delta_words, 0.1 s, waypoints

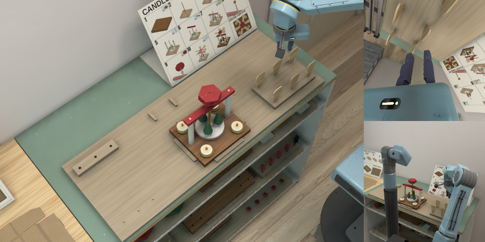R 265 1218 1061, 3 100 6, -100 3 0, 22. Base. Camera 1400, -4 84 54, 100 5 0

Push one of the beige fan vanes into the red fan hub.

R left 23 down 9 near 13 tipaway 2 cw 17 B500500500
